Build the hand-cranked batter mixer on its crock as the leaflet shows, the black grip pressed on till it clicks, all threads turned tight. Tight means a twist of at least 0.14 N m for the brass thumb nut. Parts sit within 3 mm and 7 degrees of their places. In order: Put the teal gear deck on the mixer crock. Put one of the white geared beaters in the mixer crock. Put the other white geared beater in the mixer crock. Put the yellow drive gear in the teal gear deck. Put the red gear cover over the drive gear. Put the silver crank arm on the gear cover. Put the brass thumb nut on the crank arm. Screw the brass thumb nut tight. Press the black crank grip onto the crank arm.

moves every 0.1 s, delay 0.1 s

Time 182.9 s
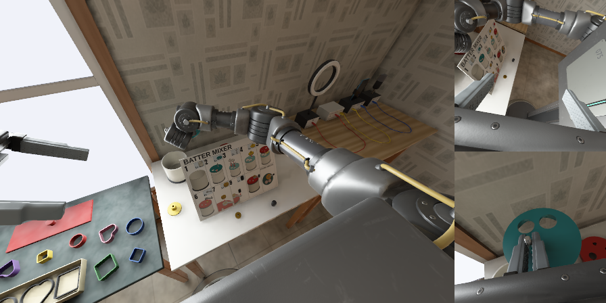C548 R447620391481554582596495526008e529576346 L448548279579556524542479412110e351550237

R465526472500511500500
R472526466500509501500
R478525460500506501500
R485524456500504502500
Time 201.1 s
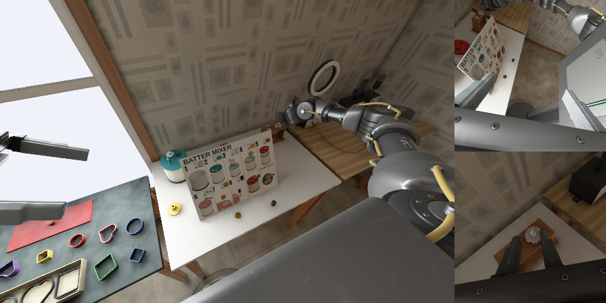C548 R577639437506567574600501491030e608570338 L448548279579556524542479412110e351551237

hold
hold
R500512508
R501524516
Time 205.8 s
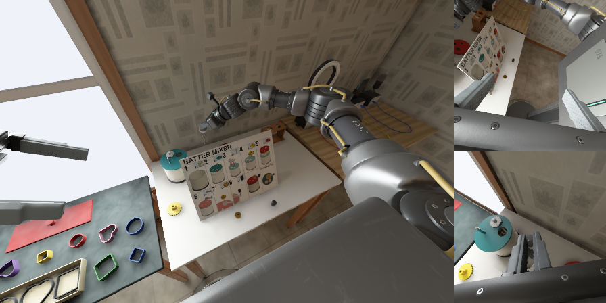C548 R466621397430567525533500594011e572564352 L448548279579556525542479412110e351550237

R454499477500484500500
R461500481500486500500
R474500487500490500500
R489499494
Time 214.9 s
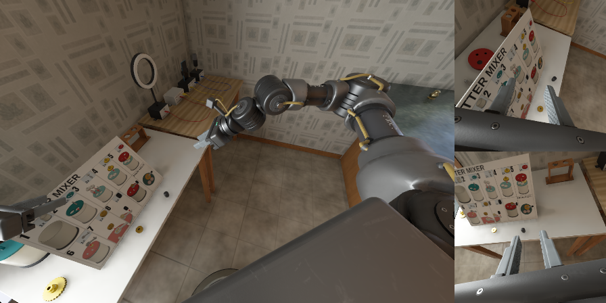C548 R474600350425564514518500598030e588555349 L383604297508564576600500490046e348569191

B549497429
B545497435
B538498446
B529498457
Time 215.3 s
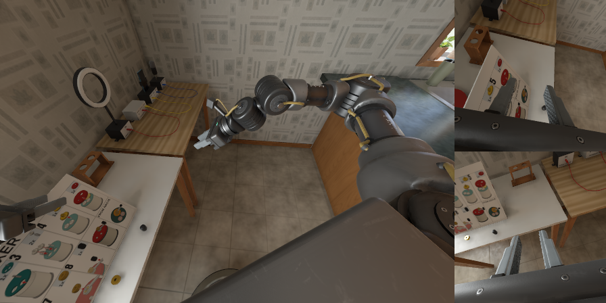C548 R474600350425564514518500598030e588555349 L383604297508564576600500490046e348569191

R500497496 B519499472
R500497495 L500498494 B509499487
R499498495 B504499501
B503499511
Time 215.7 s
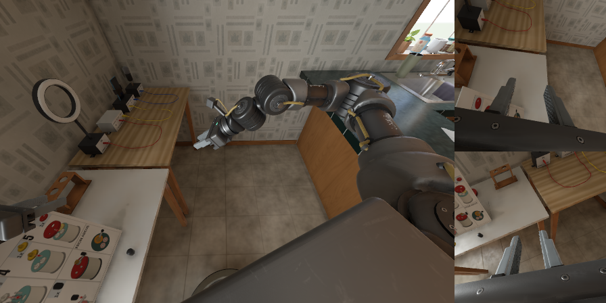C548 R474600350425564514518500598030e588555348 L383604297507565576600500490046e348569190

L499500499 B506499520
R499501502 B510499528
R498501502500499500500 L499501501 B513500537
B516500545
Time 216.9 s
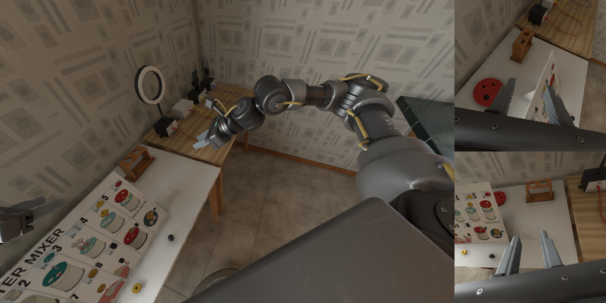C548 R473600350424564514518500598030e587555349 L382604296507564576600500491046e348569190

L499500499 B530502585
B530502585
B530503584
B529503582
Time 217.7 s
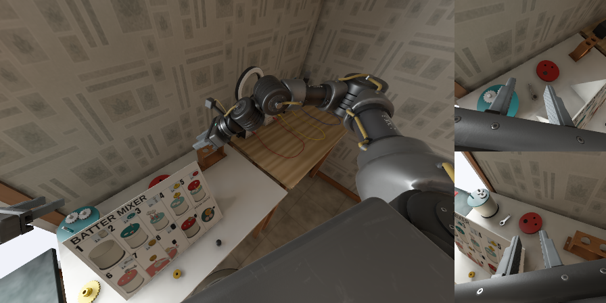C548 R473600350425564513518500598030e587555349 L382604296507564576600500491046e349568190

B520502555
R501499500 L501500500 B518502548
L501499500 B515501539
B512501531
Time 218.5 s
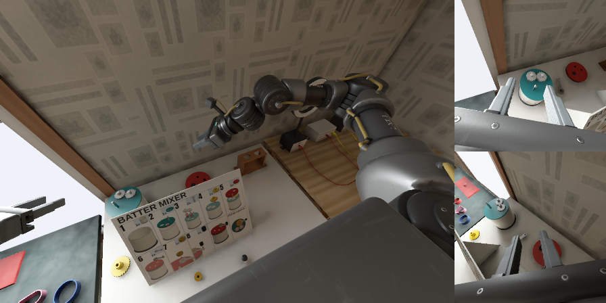C548 R473600350425564514518500598030e587555349 L383604297507564576600500491046e348569190

hold
R501499499
L500500500
hold
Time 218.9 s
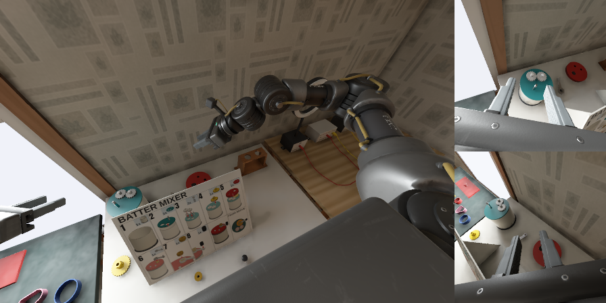C548 R473600350424564514518500598030e587555350 L382604297507564576600500490046e348569191

hold
hold
L504510494500498500500 B500500500
L507521488500497500500
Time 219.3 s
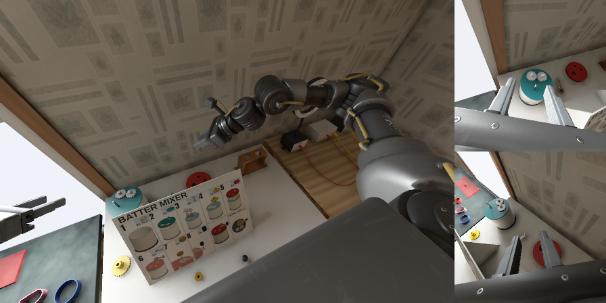C548 R474600350425564514518500598030e588555349 L383604297508564576600500490046e348569191

L510531483501495500500
L512537479501494500500
L514540478501494500500
L515542477501494500500
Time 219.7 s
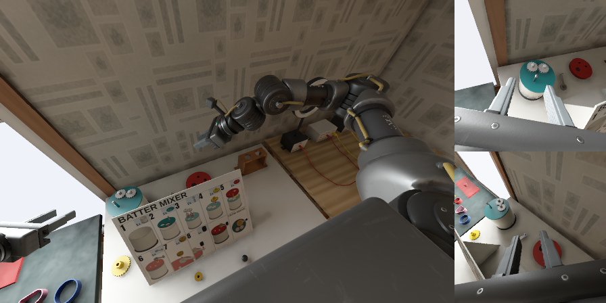C548 R474600350424564514518500598030e588555349 L386615291503564577600500497046e350571184

L515543477501493500500
L515542477502493500500
L514542476502493500500
L513543475501493500500
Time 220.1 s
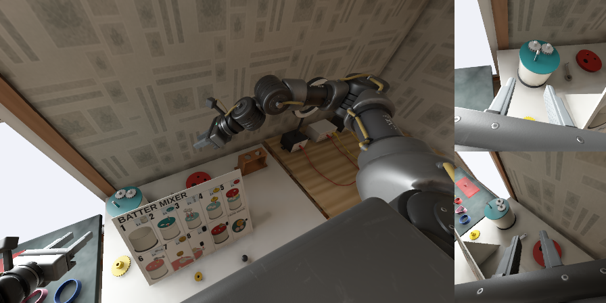C548 R474600350424564514518500598030e588555349 L393633281496563578600500506046e355580175

L514543476501493501500
L514543477501493501500
L514542476501493501500e551543468
L513539478501493500500
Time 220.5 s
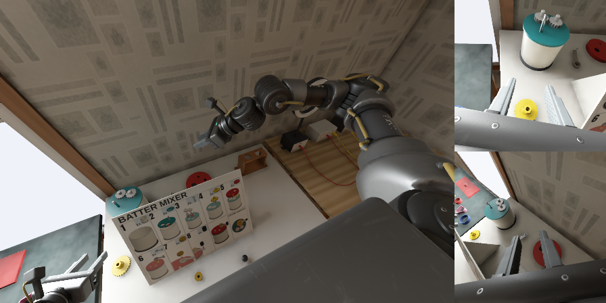C548 R474600350424564514518500598030e588555350 L399651271488562578599500516046e372600161

L511533481501494500500
L508526486501495501500
L505515492
L503506498
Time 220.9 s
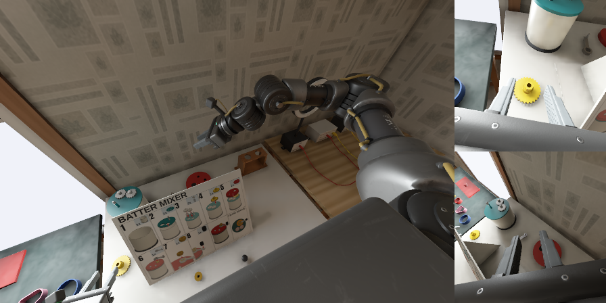C548 R474600350424564514518500598030e588555350 L403665263481561577597500524046e388611153

L500501500
hold
hold
hold
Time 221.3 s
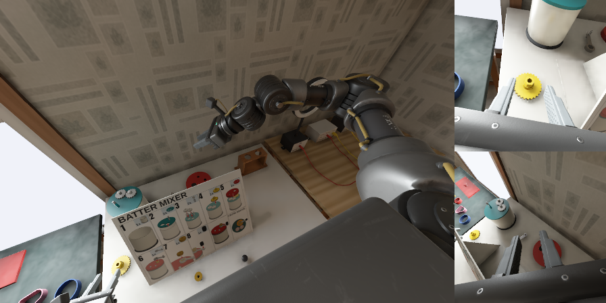C548 R474600350424564514518500598030e588555349 L404667263480560577597500525046e390612152

L499511508
L498523516
L497526519
L497521517
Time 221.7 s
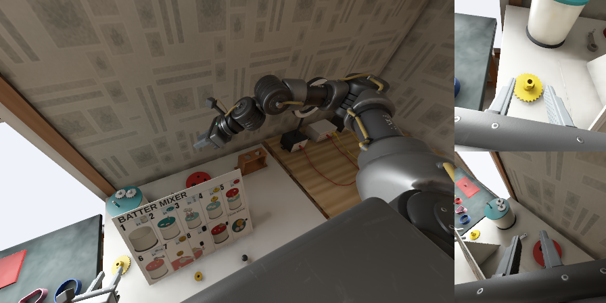C548 R474600350424564514518500598030e587555350 L403671266480560577597500525046e391615155

L497516513
L498511510
L499506505
hold
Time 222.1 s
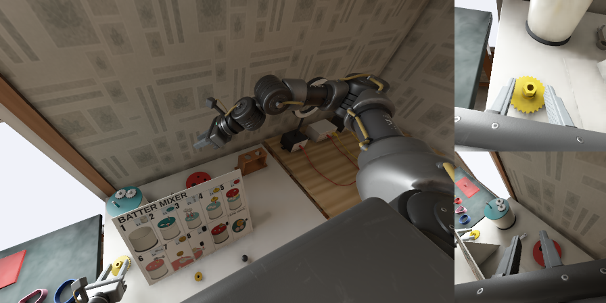C548 R474600350425564514518500598030e588555349 L402679272480560577597500525046e393620160

hold
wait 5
L500500499500500500460
L500500499500500500460
L500500500500500500460
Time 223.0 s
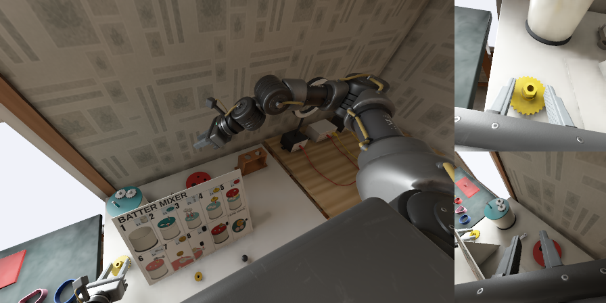C548 R474600350424564514518500598030e588555349 L402679272480561577597500525046e393620160

L500500501500500500461
hold
L500500500
L500494500
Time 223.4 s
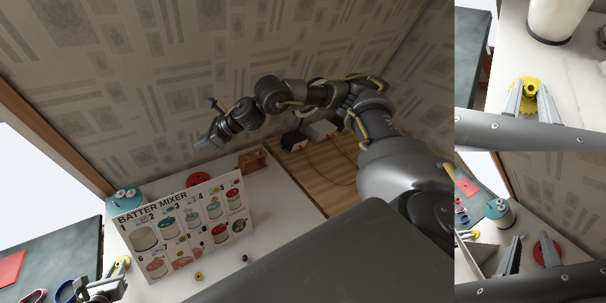C548 R474600350424564514518500598030e588555349 L402679272480561577597500525023e393620160

L500482500
L500470506500503500500
L499464516500507500500
L499461525500512499500
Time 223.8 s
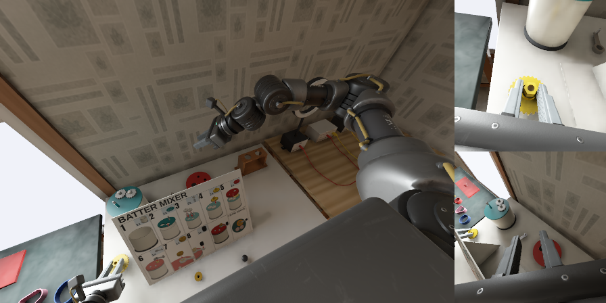C548 R474600350424564514518500598030e587555350 L402673273481561577597500523023e390618160

L500460530500514499500
L500459531500515500500
L501459531500515500500
L501460530500515500500
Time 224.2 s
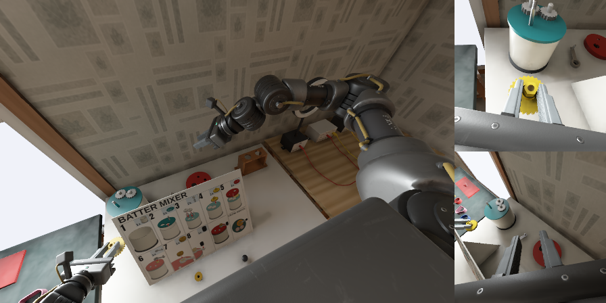C548 R474600350425564514518500598030e588555349 L402656284495560580600500506023e373608171

L500462529500515499500
L499465526500514499500
L499471521499511500500
L500480515499508500500
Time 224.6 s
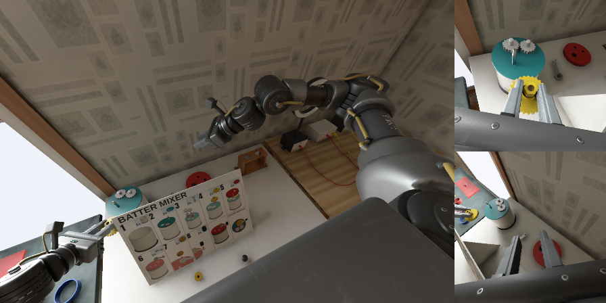C548 R474600350425564514518500598030e588555349 L402640296512560579599500485023e359596186

L501490507
hold
hold
hold
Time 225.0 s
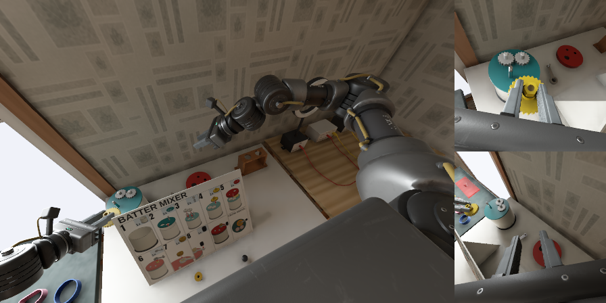C548 R474600350424564514518500598030e588555349 L402635300517561577598500478023e356593191

L493499515
L487498530
L484498537500500501500
L484500535
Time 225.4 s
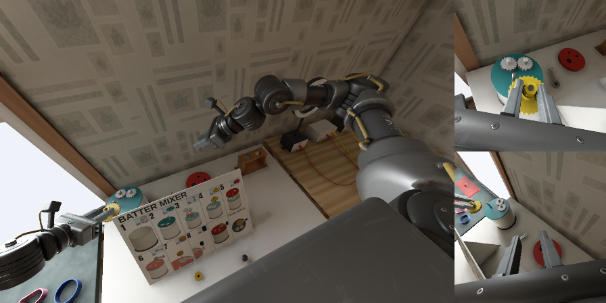C548 R474600350425564514518500598030e588555350 L399635306517561578598500478023e357595196

L490505522
L495510509
L499511501
L500511499
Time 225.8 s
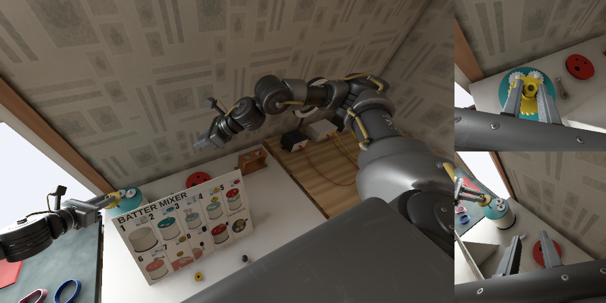C548 R474600350425564514518500598030e588555349 L394637316517561577598501478023e358598203

L501518500
L500525500
L500522500
L500514500
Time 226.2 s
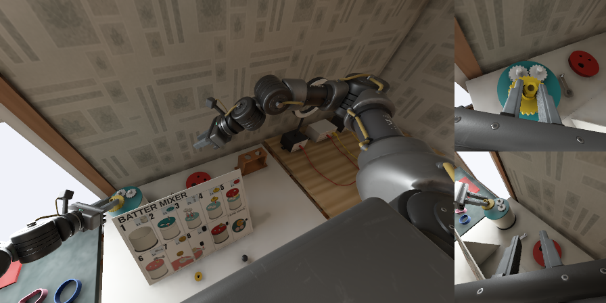C548 R474600350424564514518500598030e588555349 L394644316517561577598501478023e360602202

L500509499
L500508499
hold
hold
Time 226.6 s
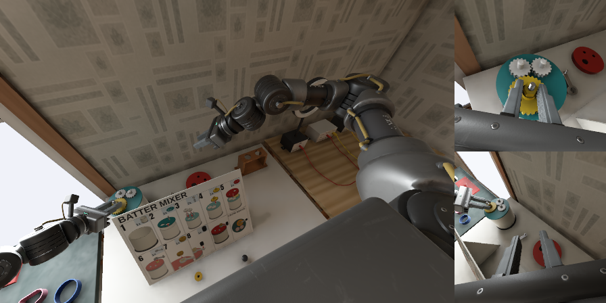C548 R474600350424564514518500598030e588555350 L394649316517561578598501478023e362604202

R500500500500500500540 L500503500499500500540
R500500500500500500540 L500503500499500500540
R500500500500500500540 L500503500499500500540
R499500501500500500540 L500502500500500500540
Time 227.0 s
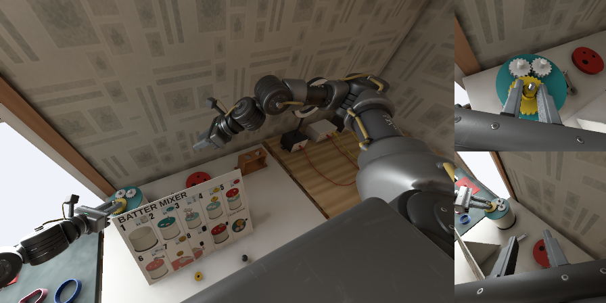C548 R474600350424564514518500598047e587555350 L394649316517561578598501478026e362605202

R500500501500500500540 L500500500500500500540
R500500500500500500535 L500500499500500500540
L500500500500500500540
L500500500500500500527
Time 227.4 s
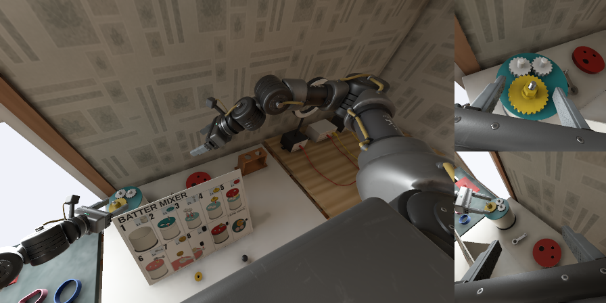C548 R474600350424564514518500598104e588555349 L394650316517561578598500478083e362605202

hold
hold
R500502500 L500497499
R500512505498499497500 L499487494
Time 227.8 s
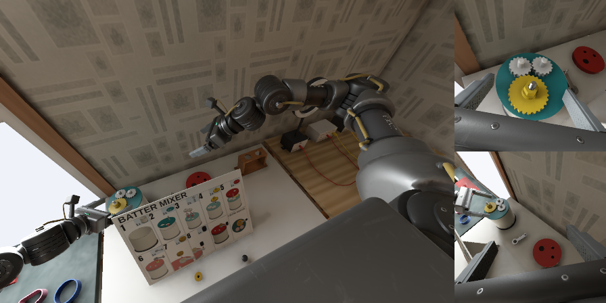C548 R474600350424564514518500598110e588555349 L394650316517561578598500478110e362605202

R501525510495497495500 L499477492499501501500
R502538514494496492500 L504477503497506503500
R505548515493495491500 L511483518494510506500
R507554514493496490500 L518494532492513508500
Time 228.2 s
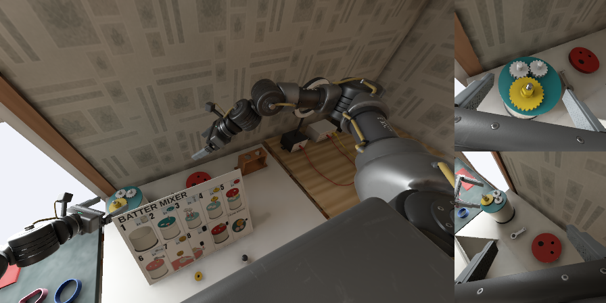C548 R474609354429570508514504599110e585559351 L395642315518562576597502475110e359600203

R508556512494497491500 L522504538491515508500
R508556508495498492500e486518501 L529510537491517507500
R508555505496500493500 L535512532492517506500
R509555502498501494500 L539514528492517506500
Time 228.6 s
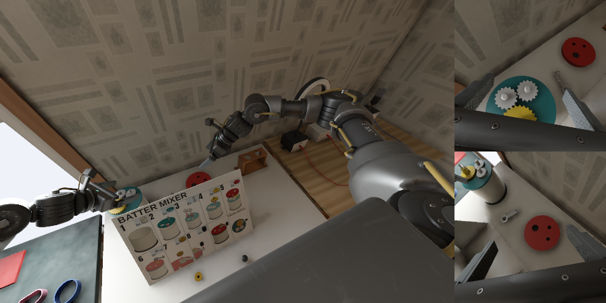C548 R476632358438579497510512599110e580566350 L403643328526573563589508455110e362599227

R509555500500502496500 L540516526493518505500
R509555498504501498500 L542518524493518505500
R509551497507500500500 L542521522493518505500
R508542496509498501500 L541522520493517505500
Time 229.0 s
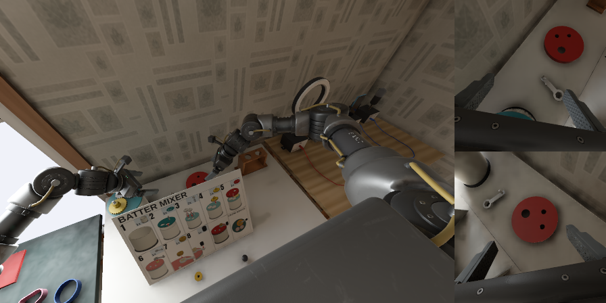C548 R480656359443582498512511599110e577577349 L420650340535581547574508433110e372598251

R508533496509497502500 L541524518493517505500
R504518497506498502500 L540527515493517505500
R502506499 L537529514493516505500
L532528510494513505500
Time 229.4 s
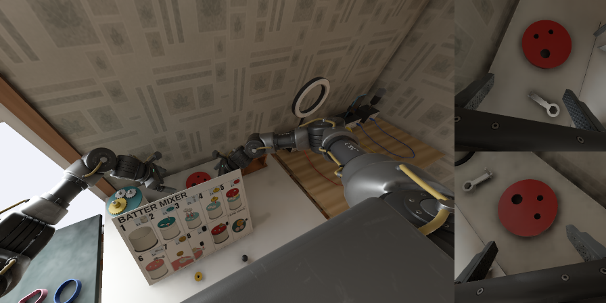C548 R483670357442581505509500600110e579586345 L437660348538588529554504416110e388595271

L524523507495509504500
L513513503497505502500
L504503501499501501500
hold
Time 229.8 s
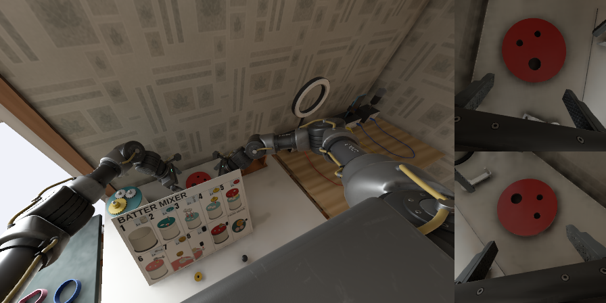C548 R483670357441581505509500600110e579586344 L447669351538591517541500409110e405592283

hold
hold
R494512502 L503514503
R488524503 L506526505
